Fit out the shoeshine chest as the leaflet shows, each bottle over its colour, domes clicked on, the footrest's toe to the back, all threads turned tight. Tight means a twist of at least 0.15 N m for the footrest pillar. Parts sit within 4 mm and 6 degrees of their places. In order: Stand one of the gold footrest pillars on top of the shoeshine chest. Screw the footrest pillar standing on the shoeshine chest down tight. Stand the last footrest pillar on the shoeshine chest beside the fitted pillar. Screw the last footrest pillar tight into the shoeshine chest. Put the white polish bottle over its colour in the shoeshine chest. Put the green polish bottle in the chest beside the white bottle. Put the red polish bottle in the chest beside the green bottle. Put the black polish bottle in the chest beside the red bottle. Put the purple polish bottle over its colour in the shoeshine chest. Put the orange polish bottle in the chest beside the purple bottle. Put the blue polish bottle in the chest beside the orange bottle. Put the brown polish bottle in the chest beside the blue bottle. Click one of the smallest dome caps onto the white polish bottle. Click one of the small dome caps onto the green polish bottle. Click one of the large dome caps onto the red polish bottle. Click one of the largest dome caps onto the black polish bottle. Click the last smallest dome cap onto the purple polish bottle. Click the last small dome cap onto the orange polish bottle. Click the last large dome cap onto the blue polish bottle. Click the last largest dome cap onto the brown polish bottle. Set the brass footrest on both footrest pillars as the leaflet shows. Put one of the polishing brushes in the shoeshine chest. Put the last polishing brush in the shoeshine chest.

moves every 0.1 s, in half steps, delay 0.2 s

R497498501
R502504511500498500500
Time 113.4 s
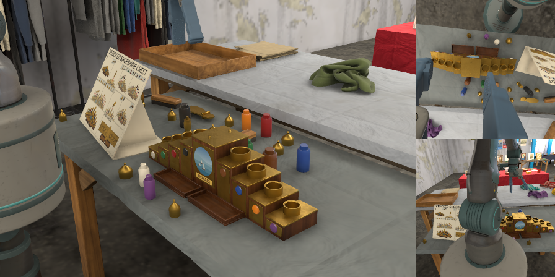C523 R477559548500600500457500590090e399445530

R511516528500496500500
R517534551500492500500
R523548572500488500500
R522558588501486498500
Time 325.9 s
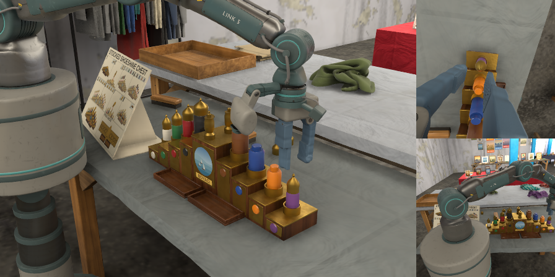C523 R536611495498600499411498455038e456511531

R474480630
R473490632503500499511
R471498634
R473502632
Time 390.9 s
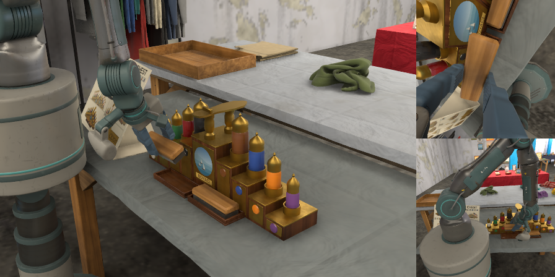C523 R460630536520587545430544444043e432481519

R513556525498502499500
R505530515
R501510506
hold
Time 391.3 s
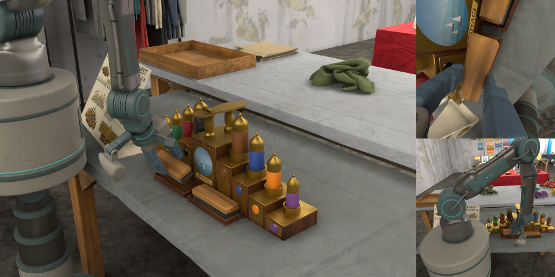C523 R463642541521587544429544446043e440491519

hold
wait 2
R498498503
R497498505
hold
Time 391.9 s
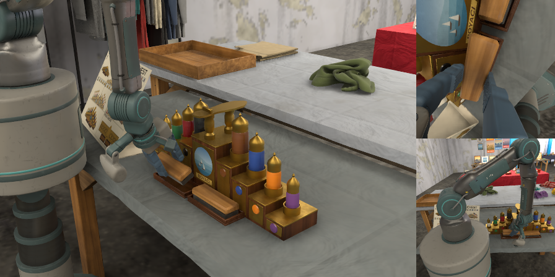C523 R463642541521587543429544446043e440492519

hold
hold
R498510506
R498522511501500498500
R498524511
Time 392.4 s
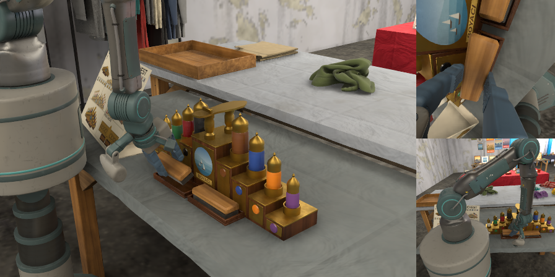C523 R463642541521587543429544446043e441493519

R498518506
R498518503
R497520501
R497512501
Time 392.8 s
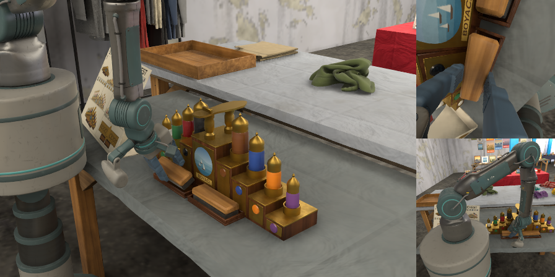C523 R463647543522587544429545446043e443498518

hold
hold
R496502500499500502510
R496502500499500502504
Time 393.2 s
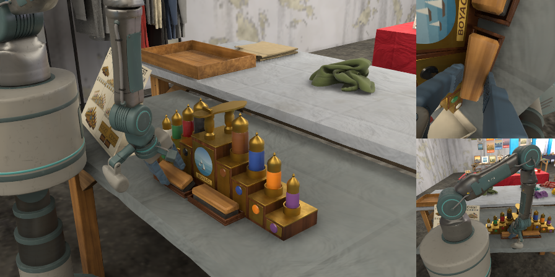C523 R464650543523587544429546446043e444499518

hold
hold
R497498501
hold
hold
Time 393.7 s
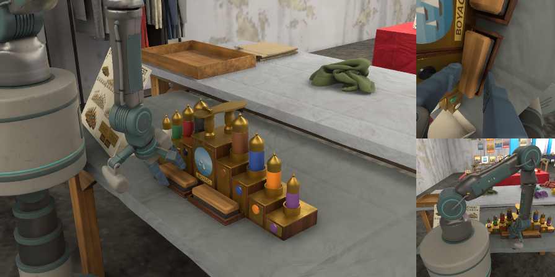C523 R463650543522587544429545446047e444500518

R497494498
R495490497
R492480490
R490468486
R488452478
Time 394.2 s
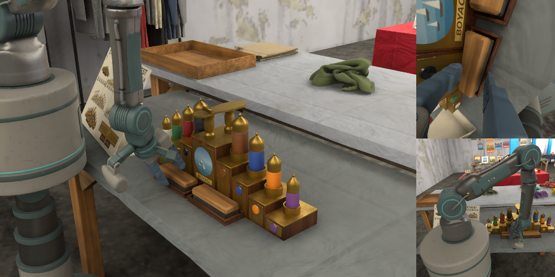C523 R463649542522587544429545446047e443498517

R482444472
R474448462
R468458453500500500523
R464462449
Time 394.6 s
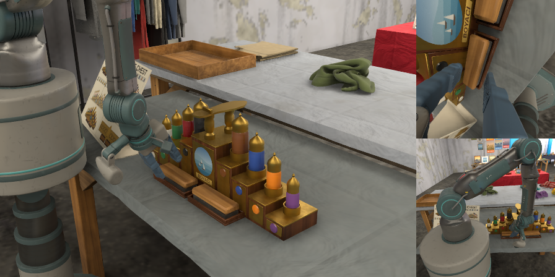C523 R460639537522587544429545446047e435488515

R463464450
R471470460
R480480473
R489488488
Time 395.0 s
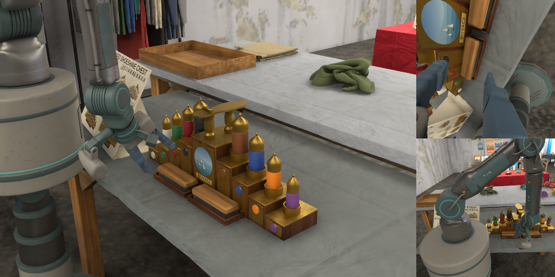C523 R453632526522587544429545446070e425482510

hold
hold
hold
hold
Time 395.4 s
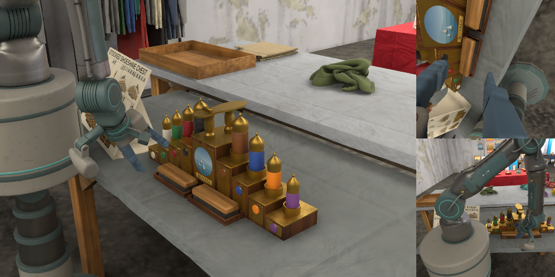C523 R451630524522587544429545446070e424481510

hold
hold
hold
hold
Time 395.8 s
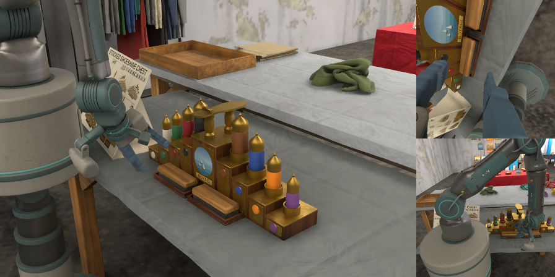C523 R451630524522587544429545446070e424481510

hold
hold
hold
hold
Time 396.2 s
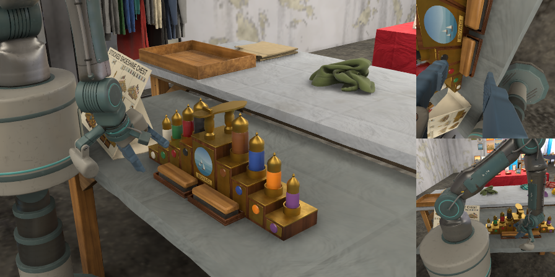C523 R451630524522587544429545446070e424481510

done
